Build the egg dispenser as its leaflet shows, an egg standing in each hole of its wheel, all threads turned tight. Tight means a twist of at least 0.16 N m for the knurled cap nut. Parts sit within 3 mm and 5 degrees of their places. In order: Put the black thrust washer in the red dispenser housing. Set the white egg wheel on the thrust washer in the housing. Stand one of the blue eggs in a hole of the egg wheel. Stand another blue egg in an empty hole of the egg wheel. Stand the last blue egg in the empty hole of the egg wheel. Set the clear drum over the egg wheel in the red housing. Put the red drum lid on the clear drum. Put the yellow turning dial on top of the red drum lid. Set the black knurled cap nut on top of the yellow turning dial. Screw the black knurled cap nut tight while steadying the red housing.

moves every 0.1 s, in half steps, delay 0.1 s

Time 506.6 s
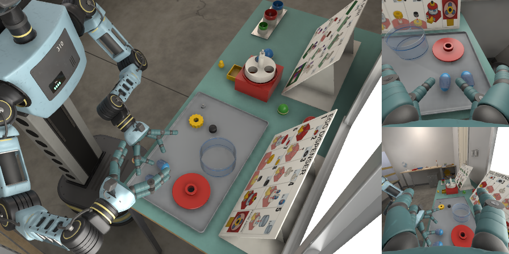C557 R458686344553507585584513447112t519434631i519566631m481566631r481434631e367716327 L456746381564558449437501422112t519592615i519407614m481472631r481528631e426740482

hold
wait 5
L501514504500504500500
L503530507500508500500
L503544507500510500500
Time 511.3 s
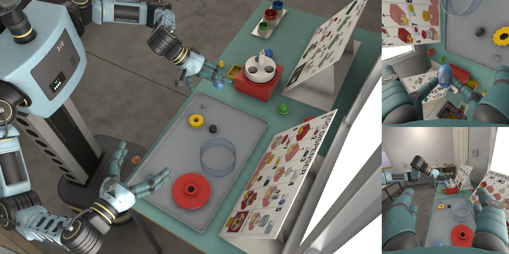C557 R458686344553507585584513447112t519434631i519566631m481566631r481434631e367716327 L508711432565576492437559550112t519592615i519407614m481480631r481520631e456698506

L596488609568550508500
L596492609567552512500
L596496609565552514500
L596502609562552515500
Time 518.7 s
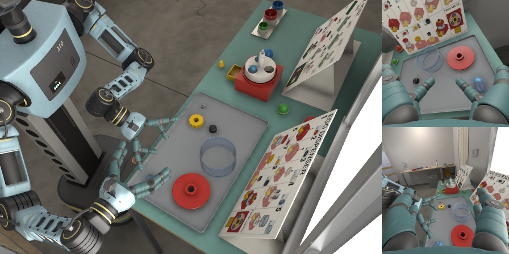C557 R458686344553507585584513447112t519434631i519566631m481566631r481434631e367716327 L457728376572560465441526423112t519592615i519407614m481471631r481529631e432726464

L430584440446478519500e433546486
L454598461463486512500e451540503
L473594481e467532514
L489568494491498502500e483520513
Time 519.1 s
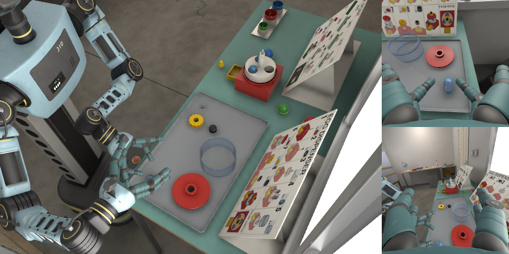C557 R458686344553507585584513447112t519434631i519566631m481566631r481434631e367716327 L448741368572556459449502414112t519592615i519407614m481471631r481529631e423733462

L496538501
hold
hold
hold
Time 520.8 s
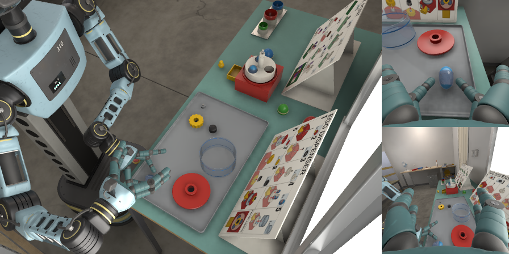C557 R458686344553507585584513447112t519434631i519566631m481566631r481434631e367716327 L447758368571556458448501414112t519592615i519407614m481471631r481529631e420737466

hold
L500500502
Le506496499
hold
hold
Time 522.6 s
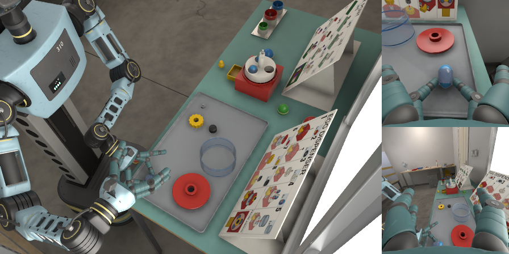C557 R458686344553507585584513447112t519434631i519566631m481566631r481434631e367716327 L447756368571556458448501414112t519592615i519407614m481481631r481520631e421736466

L499372504e521468471
L507360507504502499500e526460468
L517360517511508494500e534454472
L542378536528518489500
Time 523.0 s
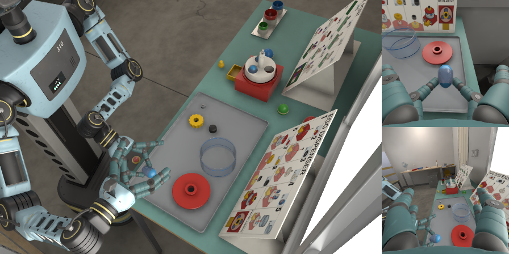C557 R458686344553507585584513447112t519434631i519566631m481566631r481434631e367716327 L448737368571557458448502415112t519592615i519407614m481481631r481520631e425731462

L567402559544530482500
L590430577559540476500
L604452588568546474500e588452565
L609466595572550473500e587448579
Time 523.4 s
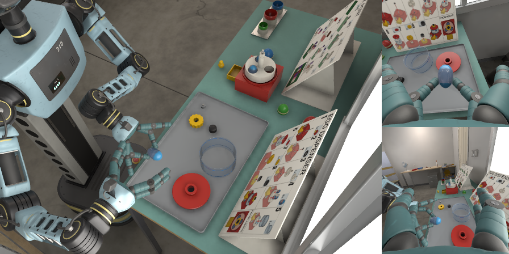C557 R458686344553507585584513447112t519434631i519566631m481566631r481434631e367716327 L458722377569560460436526428112t519592615i519407614m481481631r481520631e437724467

L610472597572552474500e582446588
L608474599571554476500e571444592
L608476601571556478500e560442594
L608476601571556478500e549442596
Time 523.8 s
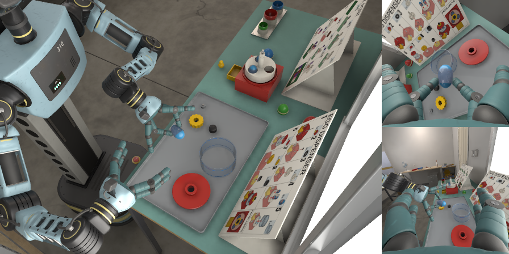C557 R458686344553507585584513447112t519434631i519566631m481566631r481434631e367716327 L476718392567565465426558466112t519592615i519407614m481481631r481520631e449715481

L607478603569558480500e542440595
L607478605566558482500
L607478605566558484500
L605478607564558485500
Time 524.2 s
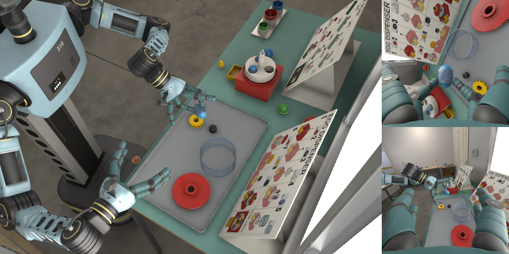C557 R458686344553507585584513447112t519434631i519566631m481566631r481434631e367716327 L493715408564570470430570514112t519592615i519407614m481481631r481520631e455706497

L603478606562558485500
L602480608561560487500
L602480608559560486500
L602480608559560488500
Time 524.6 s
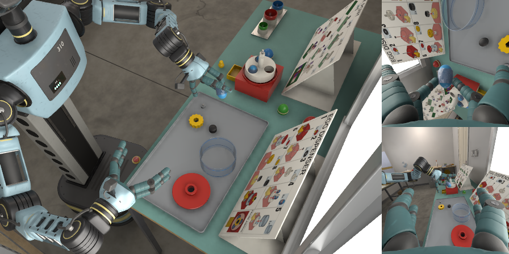C557 R458686344553507585584513447112t519434631i519566631m481566631r481434631e367716327 L510712425561575474447563558112t519592615i519407614m481481631r481520631e456698508

L602484608557562490500
L602486608557562490500
L602490608554562492500
L602492608552562491500
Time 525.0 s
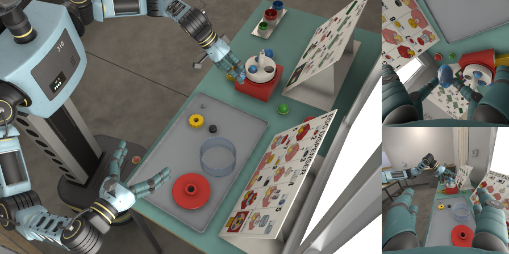C557 R458686344553507585584513447112t519434631i519566631m481566631r481434631e367716327 L526710441557579479475541588112t519592615i519407614m481481631r481520631e456692514

L603496606552562493500e502462498
L603500606550564493500
L599510603548562494500
L580544584540550495500
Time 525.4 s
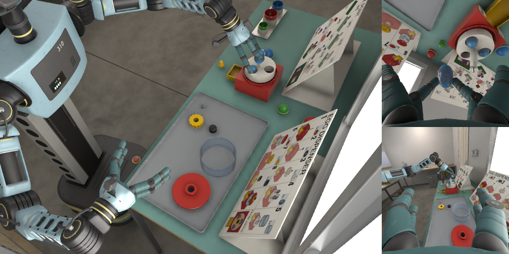C557 R458686344553507585584513447112t519434631i519566631m481566631r481434631e367716327 L543710458553583482509516598112t519592615i519407614m481481631r481520631e457687513

L556580561529536495500
L530602534
L513602517509510498500
L503572507
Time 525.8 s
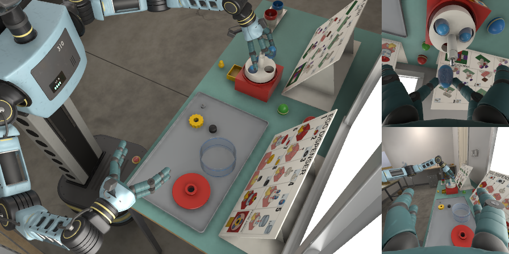C557 R458686344553507585584513447112t519434631i519566631m481566631r481434631e367716327 L553721468551585484528501596112t519592615i519407614m481481631r481520631e457690511

L498540502
hold
hold
hold
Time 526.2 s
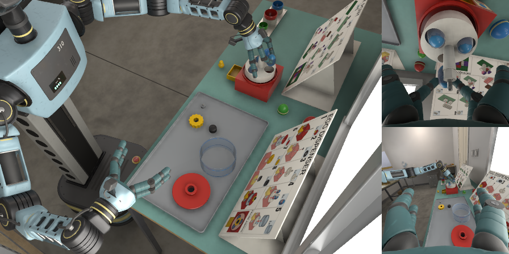C557 R458686344553507585584513447112t519434631i519566631m481566631r481434631e367716327 L553729468551585485529500596112t519592615i519407614m481481631r481520631e456692511

L498500502
L498502502
L496516499
L496534497
L496546497
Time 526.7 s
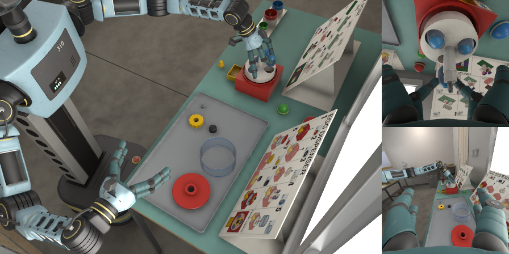C557 R458686344553507585584513447112t519434631i519566631m481566631r481434631e367716327 L553730468551585485529500596112t519592615i519407614m481481631r481520631e456693511

L496550499
L496546501
L496536501
L498522502
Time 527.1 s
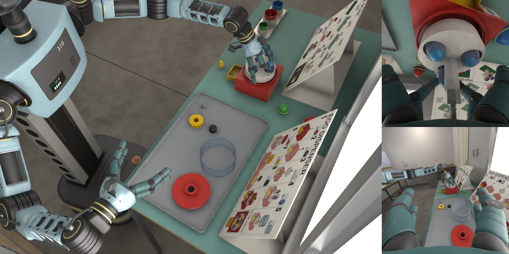C557 R458686344553507585584513447112t519434631i519566631m481566631r481434631e367716327 L553738467551585485529500596112t519592615i519407614m481481631r481520631e456696511

hold
hold
hold
hold
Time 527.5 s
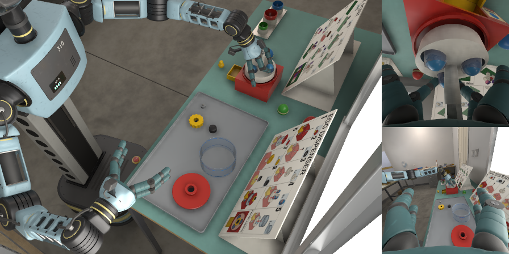C557 R458686344553507585584513447112t519434631i519566631m481566631r481434631e367716327 L553740467551585485529500596112t519592615i519407614m481481631r481520631e456697510

hold
hold
L496498501
hold
hold
L496500501
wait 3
Lm500492500r500508500
hold
Lr500508500
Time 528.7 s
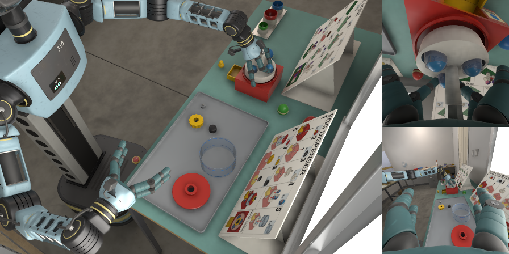C557 R458686344553507585584513447112t519434631i519566631m481566631r481434631e367716327 L552740467551585485529500596112t519592615i519407614m481479631r481522631e456697511

Lm500491500r500508500
Lm500496500r500503500
Lm500498500r500501500
Lm500501500r500499500
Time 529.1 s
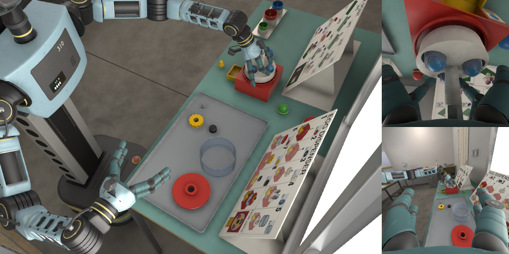C557 R458686344553507585584513447112t519434631i519566631m481566631r481434631e367716327 L552740467551585485529500596112t519592615i519407614m481471631r481529631e456697511

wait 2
L498468500
L498434500
L498396502
L496372499e510444490
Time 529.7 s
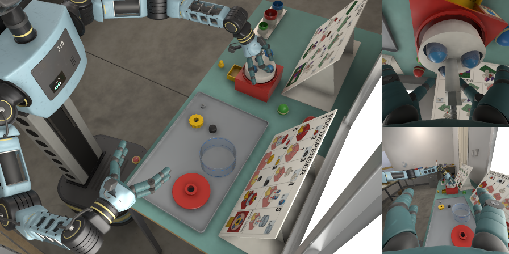C557 R458686344553507585584513447112t519434631i519566631m481566631r481434631e367716327 L553733467551585485529500596112t519592615i519407614m481471631r481529631e456694511

L490362490494494501500e510438488
L482366474486484501500
L465400447467464504500
L448438417448446509500
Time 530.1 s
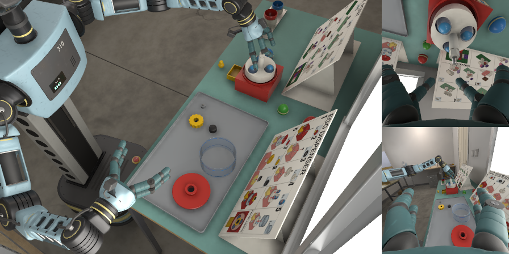C557 R458686344553507585584513447112t519434631i519566631m481566631r481434631e367716327 L551712464552584483522506597112t519592615i519407614m481471631r481529631e457686510

L435474399435434512500
L431494390426430517500
L429510385423430522500
L429522385422430526500
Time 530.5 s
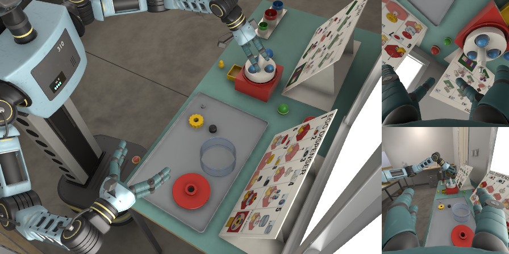C557 R458686344552507585584513447112t519434631i519566631m481566631r481434631e367716327 L541709447554579472485542589112t519592615i519407614m481471631r481529631e457690511

L430534383421432532500e495550483
L429544385422434537500
L429554385421438541500
L431562388423438545500
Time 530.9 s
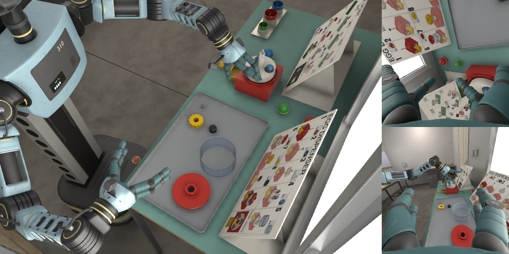C557 R458686344553507585584513447112t519434631i519566631m481566631r481434631e367716327 L530715428553574459447567553112t519592615i519407614m481471631r481529631e456699508

L431566388424440549500
L431566390426442551500
L431564390427444556500
L432564392428446560500
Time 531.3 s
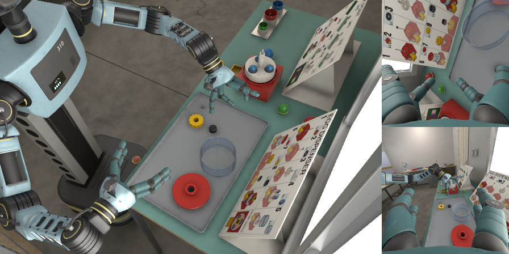C557 R458686344553507585584513447112t519434631i519566631m481566631r481434631e367716327 L519726410548569446420559504112t519592615i519407614m481471631r481529631e453710501

L434564392429448564500e466568439
L436564395433452567500e463564436
L440558404441456565500e462554438
L448550417451464556500
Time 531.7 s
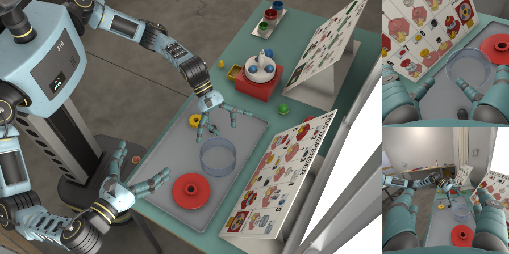C557 R458686344553507585584513447112t519434631i519566631m481566631r481434631e367716327 L509736392541563434409522464112t519592615i519407614m481471631r481529631e447721491

L465534445468476539500
L479518472
L491506492492496509500
hold
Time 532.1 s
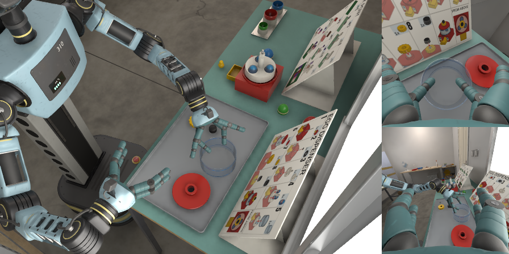C557 R458686344553507585584513447112t519434631i519566631m481566631r481434631e367716327 L505740385538560430412501453112t519592615i519407614m481471631r481529631e444724487

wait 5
L499498504
hold
hold
Lm500497501r500503501
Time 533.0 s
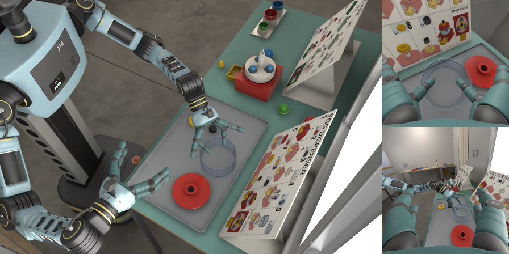C557 R458686344553507585584513447112t519434631i519566631m481566631r481434631e367716327 L505740385538560429412500453112t519592615i519407614m481471631r481529631e444725487

Lt500501499i500499499m500480502r500520502
Lt500502499m500455496r500544496
Lt500502498m500443486r500558485
Lt500502498m500450480r500546482
Lt500501499m500469482r500531482
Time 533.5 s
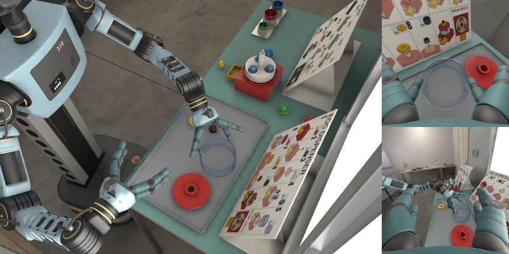C557 R458686344553507585584513447112t519434631i519566631m481566631r481434631e367716327 L505740385538560429412500453112t519594614i519406613m481427628r481573628e444725487

hold
hold
hold
L500518502t500487508i500513508m500512507r500488507
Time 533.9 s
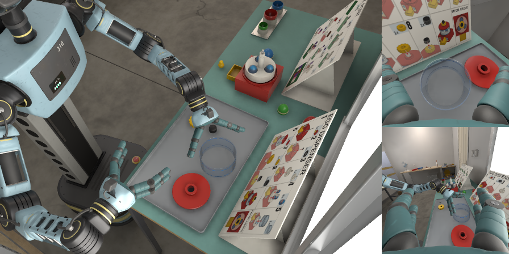C557 R458686344553507585584513447112t519434631i519566631m481566631r481434631e367716327 L505740385538560429412500453112t519595613i519406613m481406614r481594614e444725487

L500538500t500486509m500513508r500487508
L500554500
L498562502t500495503i500508505m500504502r500492505
L498562502t500496503i500504502m500504503r500496502
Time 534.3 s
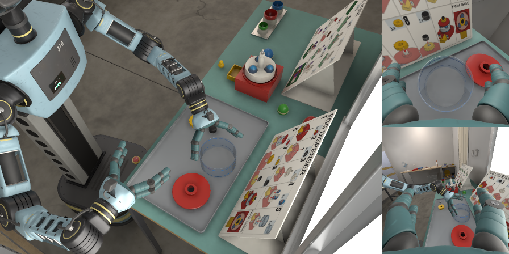C557 R458686344553507585584513447112t519434631i519566631m481566631r481434631e367716327 L505746385537560429412500453112t519581621i519418621m481418621r481582621e442727486

L497558504t500498501i500502501m500502501r500499501
L497540504t500494503i500507503m500509505r500493503
Lt500499501i500501501m500502502r500499501
L498508502m500501501
